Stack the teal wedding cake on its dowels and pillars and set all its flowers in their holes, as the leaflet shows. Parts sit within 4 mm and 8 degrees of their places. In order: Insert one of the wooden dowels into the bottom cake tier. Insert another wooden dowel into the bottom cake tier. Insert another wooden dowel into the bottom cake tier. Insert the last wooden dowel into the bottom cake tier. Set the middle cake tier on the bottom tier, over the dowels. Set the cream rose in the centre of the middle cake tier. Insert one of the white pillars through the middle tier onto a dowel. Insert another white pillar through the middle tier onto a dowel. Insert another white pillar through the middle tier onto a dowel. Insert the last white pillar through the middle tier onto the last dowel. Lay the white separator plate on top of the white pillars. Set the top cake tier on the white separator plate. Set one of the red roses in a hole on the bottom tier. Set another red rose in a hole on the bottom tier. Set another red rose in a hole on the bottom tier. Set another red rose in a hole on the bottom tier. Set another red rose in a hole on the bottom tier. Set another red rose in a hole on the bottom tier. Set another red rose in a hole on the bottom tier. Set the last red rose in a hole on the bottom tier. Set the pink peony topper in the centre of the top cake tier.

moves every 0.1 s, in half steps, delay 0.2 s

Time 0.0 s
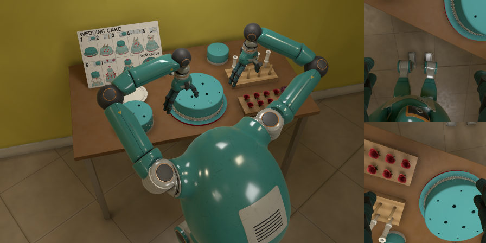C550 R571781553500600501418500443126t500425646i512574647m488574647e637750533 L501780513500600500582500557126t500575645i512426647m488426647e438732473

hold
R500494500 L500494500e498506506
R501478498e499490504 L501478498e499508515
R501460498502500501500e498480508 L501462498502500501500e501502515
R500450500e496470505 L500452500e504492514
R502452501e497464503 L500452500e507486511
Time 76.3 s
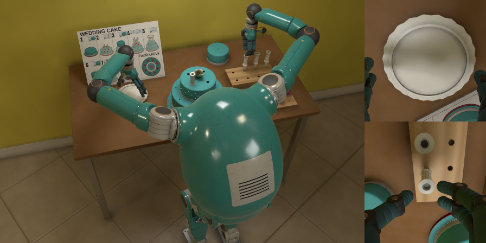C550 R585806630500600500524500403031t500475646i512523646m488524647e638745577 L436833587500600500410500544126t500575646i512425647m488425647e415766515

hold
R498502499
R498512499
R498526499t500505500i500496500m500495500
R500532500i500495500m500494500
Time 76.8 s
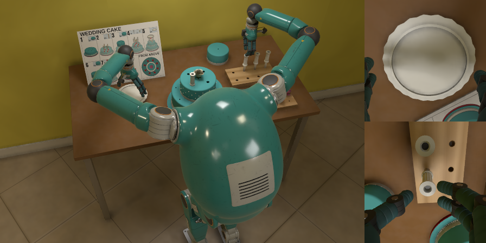C550 R585806630500600500523500403031t500475646i512523646m488524647e638746577 L436833587500600500410500544126t500575646i512425647m488425647e415766515

R500532500t500505500m500494500
R500518500t500505500i500495500m500494500
R498506499t500505500i500495500m500494500
Rt500503500i500495500m500494500
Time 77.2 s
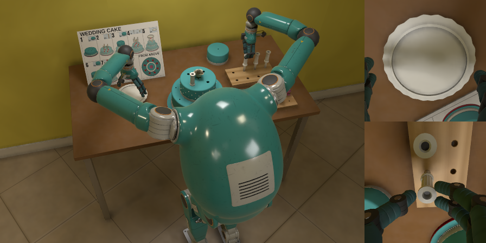C550 R585812630500600500524500403022t500480646i512519646m488519647e638747577 L436833587500600500410500544126t500575646i512425647m488425647e415766515

Rt500503499i500499500m500498499
Rt500506498i500497499m500496498
Rt500510496i500495498m500494497
R500498500i500494497m500493497
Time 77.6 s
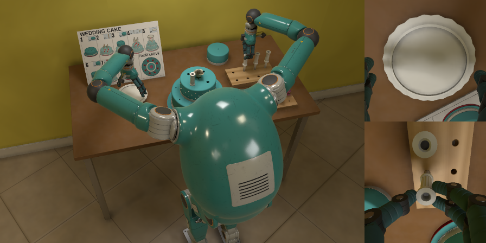C550 R585813630500600500524500403018t500481646i512517647m488516648e638748577 L436833587500600500410500544126t500575646i512425647m488425647e415766515

R500486500t500510496i500493497m500492497e499486497
R500472500e499484497
R499462497
R495460496
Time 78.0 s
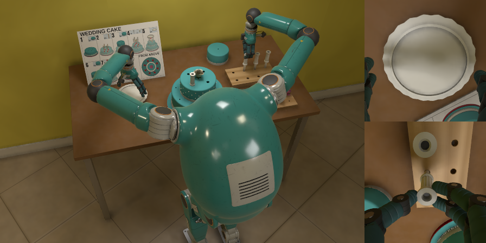C550 R585811630500600500524500403016t500483645i512517646m488516647e638747577 L436833587500600500410500544126t500575646i512425647m488425647e415766515

R478456489501496498500
R459450476500492494500
R438440465501488490500
R422432456503486490500
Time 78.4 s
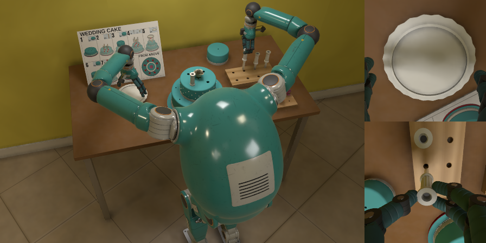C550 R582802628501600501526500403016t500483645i512517646m488516647e637744577 L436833587500600500410500544126t500575646i512425647m488425647e415766515

R415428451504484489500
R414428449502484486500e433468527
R412430448503484484500e421460525
R408434447505484485500e412450518
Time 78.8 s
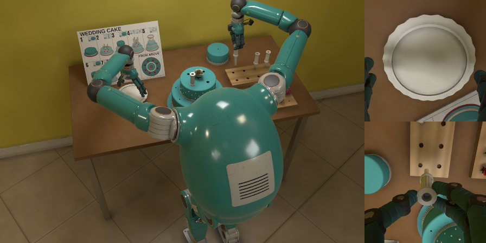C550 R566787619510599504536501407016t500483645i512517646m488516647e629740581 L436833587500600500410500544126t500575646i512425647m488425647e415766515

R405440444504482489500e412436505
R405444444502482492500e414430493
R403452441499482504500e424440488
R403462441494480513500e438462490
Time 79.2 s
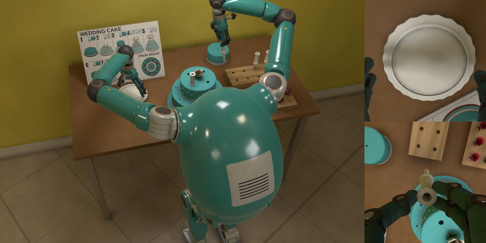C550 R546773607519598510547500412016t500483645i512517646m488516647e610729585 L436833587500600500410500544126t500575646i512425647m488425647e415766515

R403470441488480517500
R403480441485480520500
R409494443486480518500
R419506451489482515500
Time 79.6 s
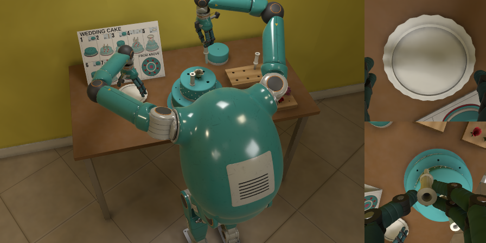C550 R525765594509599507560500420016t500483645i512517646m488516647e595719583 L436833587500600500410500544126t500575646i512425647m488425647e415766515

R442512464492488510500
R465510478497492503500
R484506491499496502500
hold
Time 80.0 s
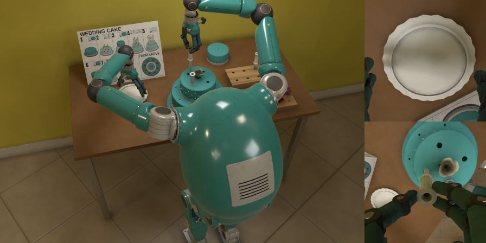C550 R510767585501600500568500427016t500483645i512517646m488516647e585721584 L436833587500600500410500544126t500575646i512425647m488425647e415766515

hold
hold
R501510503
R503520503
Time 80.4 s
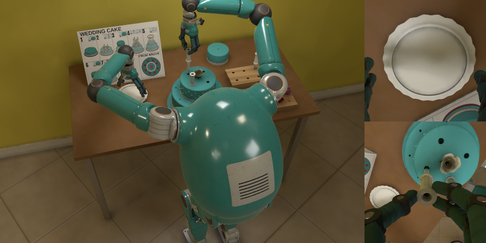C550 R509767584500600500569500428016t500483645i512517646m488516647e583721584 L436833587500600500410500544126t500575646i512425647m488425647e415766515

R503528503498500499500
R502532501
R500540500
R500548500
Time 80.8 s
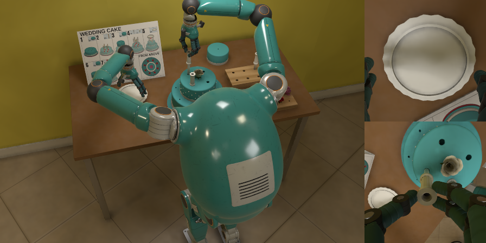C550 R509772585500600499569499428016t500483645i512517646m488516647e584723585 L436833587500600500410500544126t500575646i512425647m488425647e415766515

R499552502e504516508
R500550500
R500540500
R502530501
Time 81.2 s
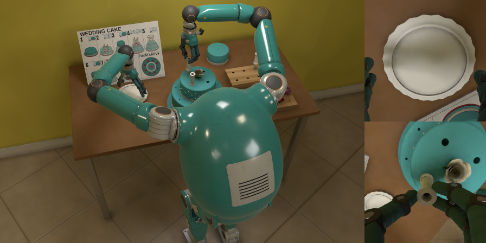C550 R509782585500600499569499428016t500483645i512517646m488516647e584727587 L436833587500600500410500544126t500575646i512425647m488425647e415766515

R501518503
hold
hold
hold
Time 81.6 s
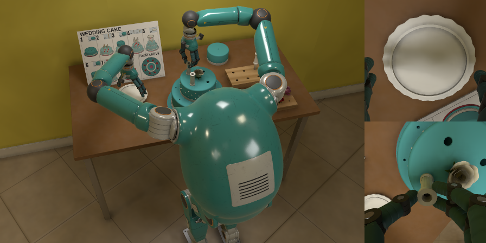C550 R509787584500600499569499428016t500483645i512517646m488516647e585730588 L436833587500600500410500544126t500575646i512425647m488425647e415766515

R501500503t500505499i500496499m500496499
Rt500501500i500499500m500499500
R501498503t500498500i500502500m500501500
R501496503t500497500i500503500m500503500
R501486503t500496500i500504500m500504500
R501478503t500495500i500505500m500506500
R511476506502504501500m500505499
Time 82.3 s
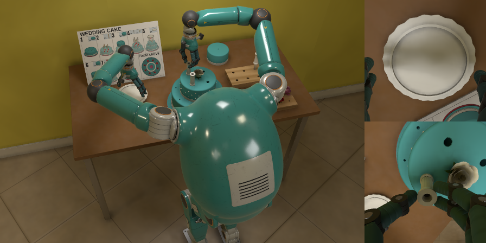C550 R509787585500600499569499428021t500481646i512519646m488519647e585730588 L436833587500600500410500544126t500575646i512425647m488425647e415766515

R525480512500508500500t500497500m500503499
R552482527500516500500
R577484542500524500500
R597490550501530498500
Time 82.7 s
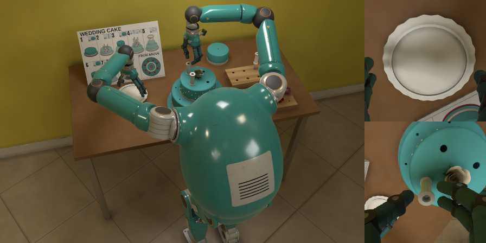C550 R513782587500600499566500425030t500476646i512523647m488524646e587728587 L436833587500600500410500544126t500575646i512425647m488425647e415766515

R606496555501532498500e593500486
R607504558501534498500e592504481
R607512558500536500500e588514480
R606528555498536499500e583518478
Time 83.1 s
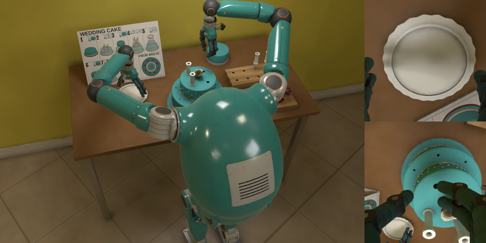C550 R534780598500600500547500412031t500476646i512523647m488524646e606728586 L436833587500600500410500544126t500575646i512425647m488425647e415766515

R602540554501534498500
R600548554501532498500
R598552553501534498500
R600550554501534498500
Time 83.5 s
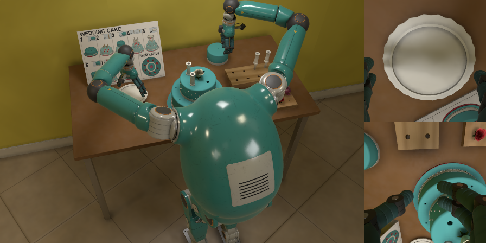C550 R557787610499600500523500403031t500476646i512523647m488524646e624731581 L436833587500600500410500544126t500575646i512425647m488425647e415766515

R600546554501534498500
R602542554501534498500
R602538554503534499500
R597536550502532501500e527510481
